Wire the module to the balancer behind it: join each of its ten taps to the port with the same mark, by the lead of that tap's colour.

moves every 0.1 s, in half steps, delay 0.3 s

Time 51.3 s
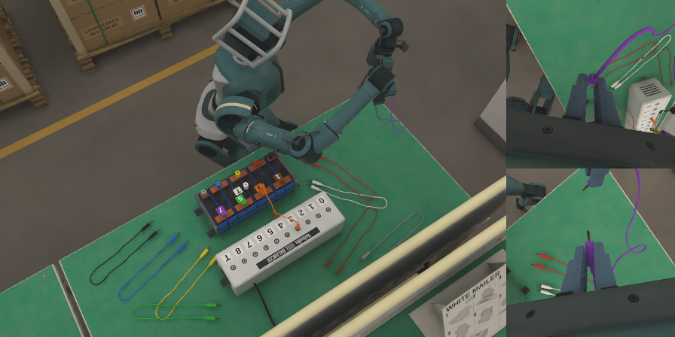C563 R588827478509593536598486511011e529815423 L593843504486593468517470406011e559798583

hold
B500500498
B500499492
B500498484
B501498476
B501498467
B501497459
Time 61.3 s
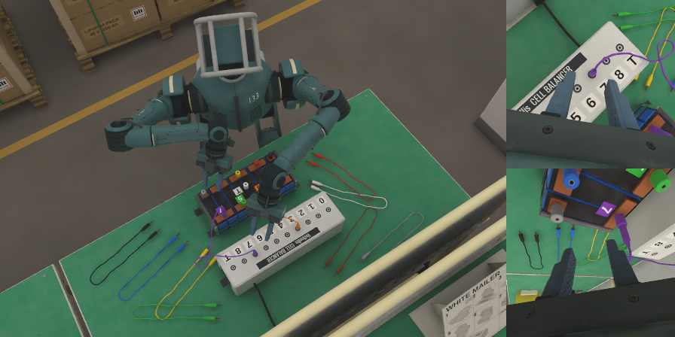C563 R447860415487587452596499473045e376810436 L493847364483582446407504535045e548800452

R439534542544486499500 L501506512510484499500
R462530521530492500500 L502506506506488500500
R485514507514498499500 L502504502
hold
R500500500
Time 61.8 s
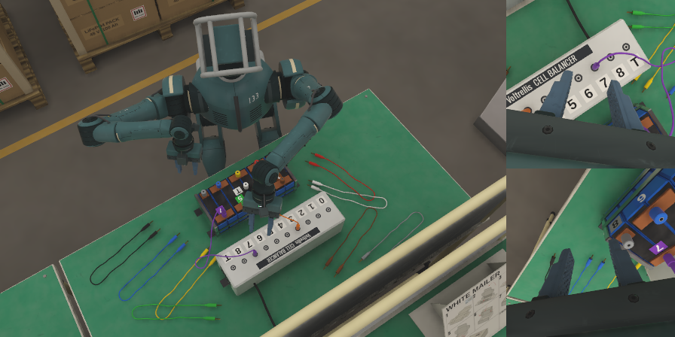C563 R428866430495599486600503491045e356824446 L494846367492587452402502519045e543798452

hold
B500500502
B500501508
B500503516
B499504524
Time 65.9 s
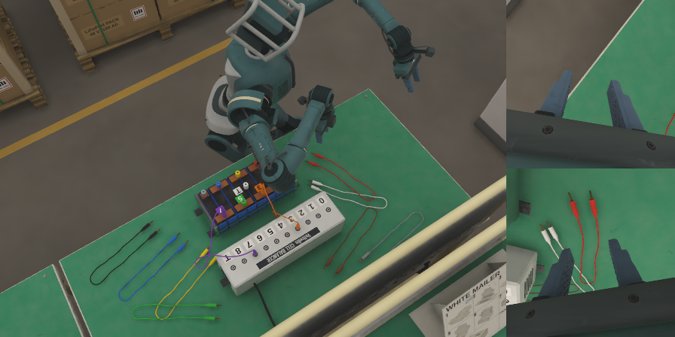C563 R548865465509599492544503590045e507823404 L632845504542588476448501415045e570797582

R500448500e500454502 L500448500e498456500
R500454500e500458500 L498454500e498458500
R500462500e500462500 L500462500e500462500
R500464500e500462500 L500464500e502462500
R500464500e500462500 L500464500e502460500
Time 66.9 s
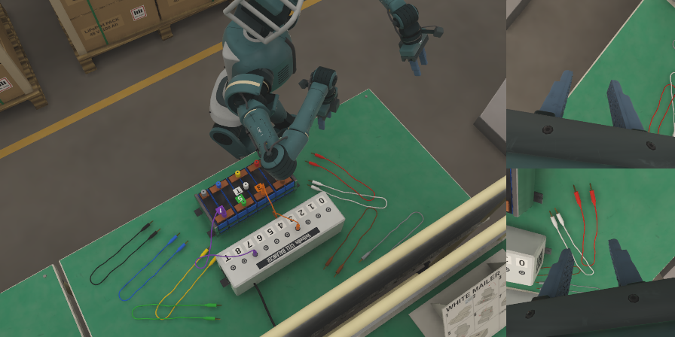C563 R548841465509599492544503590045e508800404 L632821504542588476448501415045e569774582

hold
hold
hold
R500504498
R501528484504500504500 L496508502502494504500
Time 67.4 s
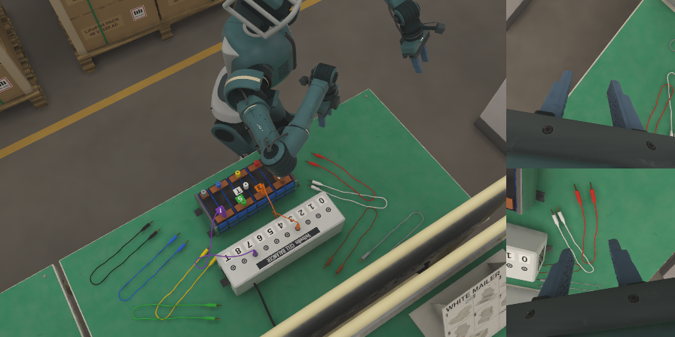C563 R548839465509599492544503590045e508797404 L632819504542588476448501415045e570771582

R502558468507500511500 L492518505503486510500
R505584454513498515500 L487528509505480514500
R508600446519494519500 L485532511507478519500
R508606446524492526500 L483534513507476521500
R510604449526490530500e482538493 L481536511505474520500
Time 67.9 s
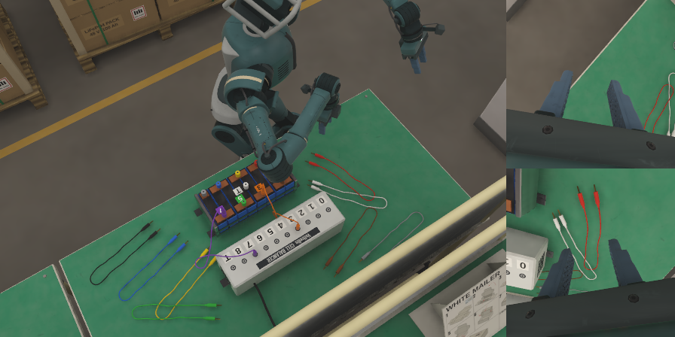C563 R549851459502600498544501590045e503805400 L630823505538591481456500410045e570771580

R512604451525488536500 L481538513504472522500
R513600453525488544500 L481538513504470522500
R509596453520486554500 L479538511502470522500
R504584446516484559500 L479538509500470524500
R492562437511482567500 L483532509500472522500
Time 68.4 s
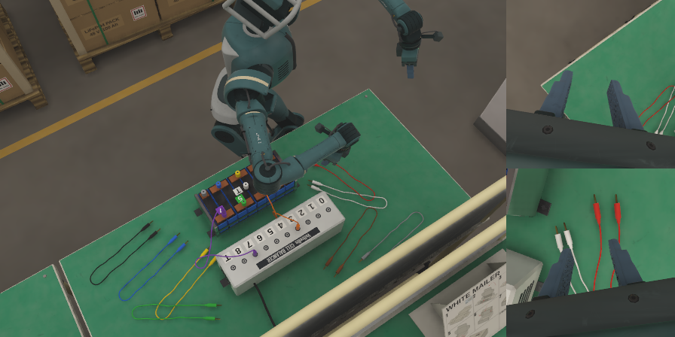C563 R552879445469593520536492593045e503817399 L625833509522597493480498402045e572775575

R483540437507482567500 L485528507501478518500
R477532460505488546500 L488520505499484514500
R477530486503494520500e523518516 L492512503499490508500
R486516499500496506500 L496504502500496504500
R496504500
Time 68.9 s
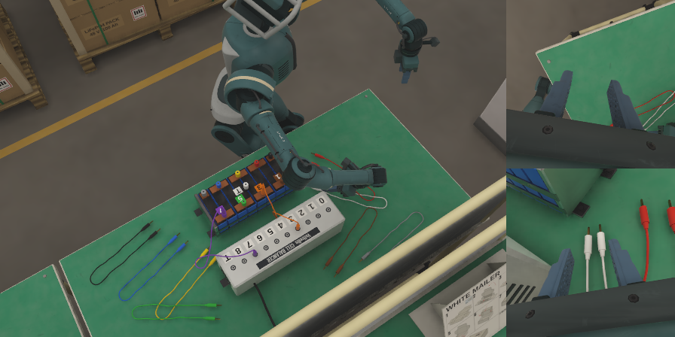C563 R549896431422559521526499597045e525829408 L620841511504600497504496400045e575780574

L500500500
hold
hold
hold
R490506503500500500475
R478512504
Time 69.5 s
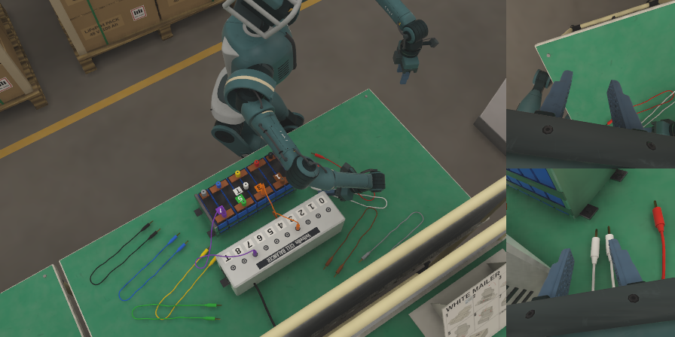C563 R547898430420557520524500597045e526829409 L620842511503600497506496400045e575780574

R473516506
R478516504500502498500
R488512503
R494508500498500500500
R498512500
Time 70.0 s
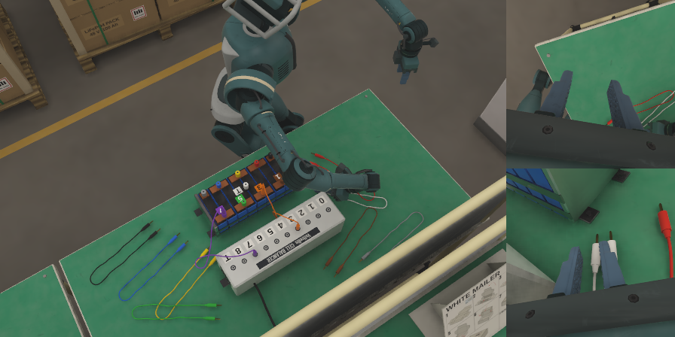C563 R542901432421558520524500597020e523830407 L620842511503600497506496400045e575780574

R500516500
R500518500
R500514500
R500508500
R500508500500500500481
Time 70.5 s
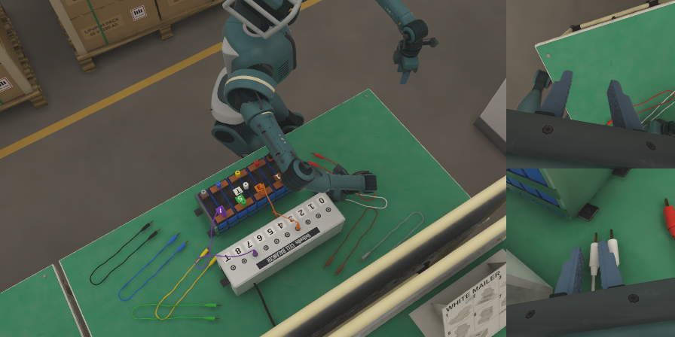C563 R541905432421558520524501597019e523831408 L620842511503600497506496400045e575780574

hold
hold
hold
hold
hold
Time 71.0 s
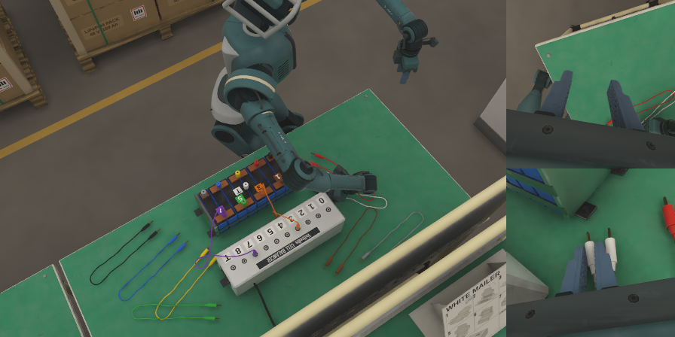C563 R541905432420557520524500597011e524832408 L620842511503600496506496400045e575780574

R500474498498500496500 L502502500498498502500
R502436500498502494500 L502502504498496504500
R507402509501506488500 L499502510497494508500
R513386513501510484500 L499502512497492510500
R521382520500514476500e451444478 L501504512495492510500e506506504
R528384524500518468500e451448482 L503504514495492510500e503504510
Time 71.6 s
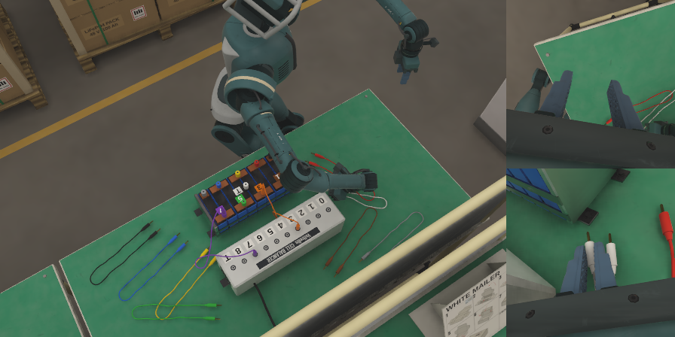C563 R542896432423560521526499597011e518826404 L620842512501600495508495400045e576781575

R536386529503520460500e449460484 L503504516495490510500
R540388529503520456500e453464489 L501504516495490512500
R542388527501520454500 L501506514495490512500
R544388523501518456500 L503506514493490512500
R543384519501514458500 L503504516493490512500
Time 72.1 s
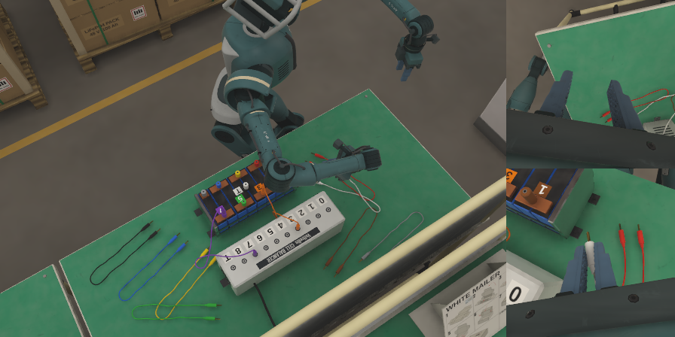C563 R549864438448580531538489592011e504813400 L620843515492599491517492402045e577783578

R541382517501510462500 L503504516493490512500
R539382515500508466500e505460508 L503504516493490514500
R539382515500506468500e511458511 L503506516493490514500
R539382515500502470500e519456515 L503504516493488514500
R539382517498500470500e525452520 L503504518493488514500
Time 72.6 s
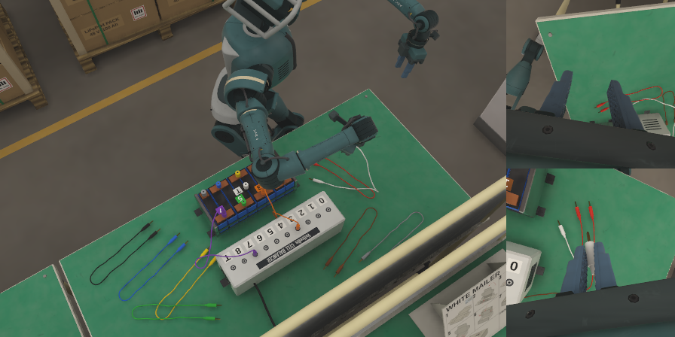C563 R561832444488592536543472586011e501805400 L621844520482597483527489404045e580786583

R540384523498500470500e526450524 L505504518491488513500
R544388533498498470500e532446530 L505504520491486513500
R548402552496494472500 L504506522489484515500
R553420572496490474500 L506506523489484517500
R553458594497486480500 L508506523489484517500
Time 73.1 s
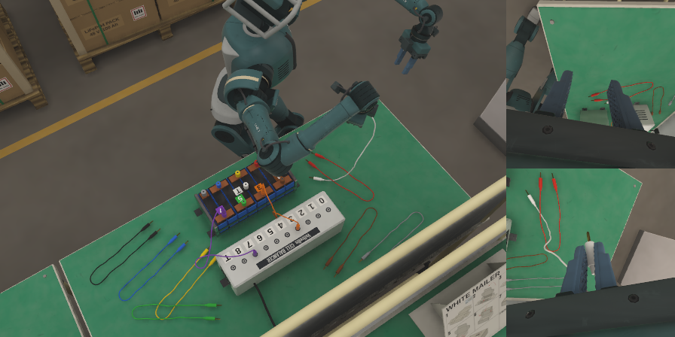C563 R572800449515592536535461585011e508791406 L622845525472592474539486409045e581790589

R548492608499484488500 L508504523489484515500
R542520613498482494500e551482542 L507502521489486511500
R536534615498482498500e551486544 L505502518489488511500
R532540615498482500500e557494548 L503504516491490509500
R532542615498482500500e558496554 L505504514491490509500
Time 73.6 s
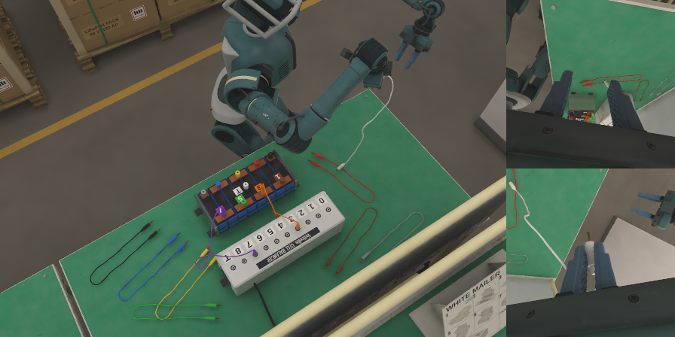C563 R586787473527589536517459590011e522782418 L624847531464584459555484418045e583795597

R532538615498482500500e558496562 L505502514491490509500
R530534616498482498500e555496570 L505502514491488507500
R528532616498482496500e553498576 L507502515491488507500
R528528616498482496500e548498582 L505502514491490507500
R528526618498482494500 L507502517491490507500
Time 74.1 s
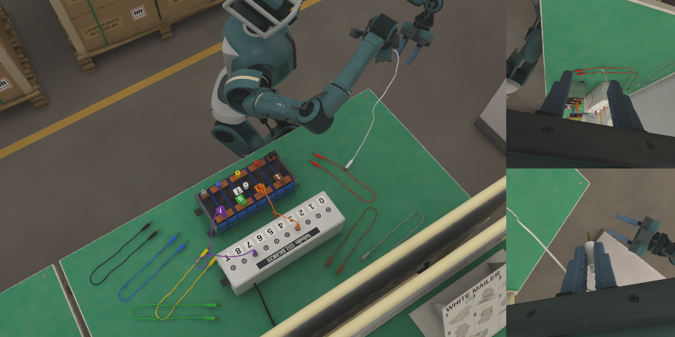C563 R594798505521590538501461592011e538780435 L625847535461576448564482425045e583799603

R527526620498482494500 L507502517491488509500
R523528620499482492500 L507502517491488509500
R522532618501484492500 L507502517489488507500
R518540614503484492500 L507502519487486509500
R514554609503482492500 L509502521487486511500
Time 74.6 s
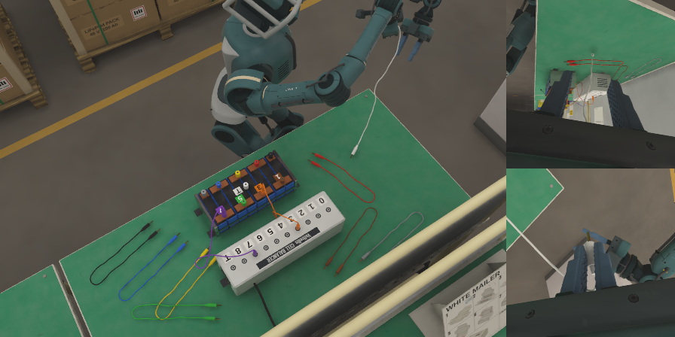C563 R601806537518590540483463591011e550781460 L627848539462569438573482435045e582802609

R504578590502484496500e516534561 L509502521489486511500
R495598566502488500500 L509502519489486509500
R489608537502492502500 L505502512491490509500
R487610517500494506500 L503502508493492508500
R488586505500496506500 L504502504496494506500
